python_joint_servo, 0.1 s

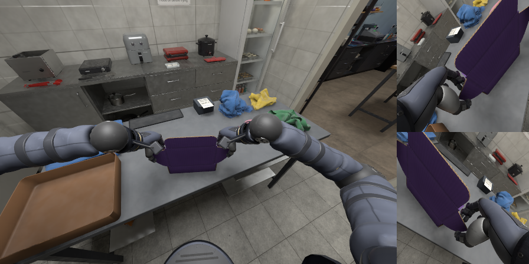R joints 54 46 -50 133 51 -92 48, 448 -132 1003, -2 0 -100, 93 36 -2, 29, tips 15 25 124, 24 69 125, 6 68 125, -10 40 66, -22 39 59. L joints 88 55 -89 134 57 -73 64, 444 132 1003, -1 0 -100, -94 34 1, 29, tips 15 -24 125, 24 -69 125, 6 -69 126, -10 -41 66, -22 -39 60. Torso joints 703. Base. Camera 132 -5 1418, 71 -5 -70, -7 -100 0
right.servo_j([0.936, 0.805, -0.865, 2.324, 0.889, -1.603, 0.836])
right.gripper.move(0.029)
right.move_thumb(0.015, 0.025, 0.124)
right.move_index(0.024, 0.069, 0.125)
right.move_middle(0.006, 0.068, 0.125)
right.move_ring(-0.010, 0.040, 0.066)
right.move_little(-0.022, 0.039, 0.059)
left.servo_j([1.543, 0.953, -1.556, 2.343, 0.989, -1.270, 1.125])
left.gripper.move(0.029)
left.move_thumb(0.015, -0.024, 0.125)
left.move_index(0.024, -0.069, 0.125)
left.move_middle(0.006, -0.069, 0.126)
left.move_ring(-0.010, -0.041, 0.066)
left.move_little(-0.022, -0.039, 0.060)
torso.move(0.703)
base.move(0.000, 0.000, 0.000)

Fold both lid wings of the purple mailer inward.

right.servo_j([0.936, 0.805, -0.865, 2.324, 0.888, -1.603, 0.835])
right.gripper.move(0.020)
right.move_thumb(0.015, 0.030, 0.124)
right.move_index(0.024, 0.065, 0.125)
right.move_middle(0.006, 0.064, 0.125)
right.move_little(-0.021, 0.039, 0.059)
left.gripper.move(0.018)
left.move_thumb(0.015, -0.030, 0.125)
left.move_index(0.024, -0.064, 0.125)
left.move_middle(0.006, -0.064, 0.126)
left.move_ring(-0.010, -0.041, 0.067)
left.move_little(-0.021, -0.040, 0.059)
